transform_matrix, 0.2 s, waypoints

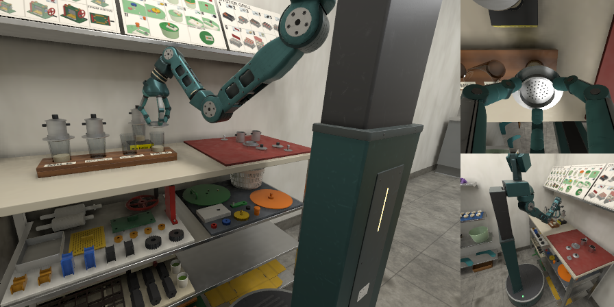R 545 250 152, 0 -1 -100, -53 -85 0, 52, tips 0 -34 152, 30 17 152, -30 17 152. Base. Camera -342 496 266, 80 -54 -26, -55 -84 3
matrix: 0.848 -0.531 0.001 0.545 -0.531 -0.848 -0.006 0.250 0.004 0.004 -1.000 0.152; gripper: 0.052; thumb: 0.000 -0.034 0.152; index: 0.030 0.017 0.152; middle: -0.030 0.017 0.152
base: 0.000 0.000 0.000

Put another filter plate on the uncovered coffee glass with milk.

matrix: 0.852 -0.524 0.002 0.546 -0.524 -0.852 -0.002 0.256 0.002 0.000 -1.000 0.152; gripper: 0.037; thumb: 0.000 -0.024 0.149; index: 0.017 0.010 0.148; middle: -0.017 0.010 0.148
base: 0.000 0.000 0.001
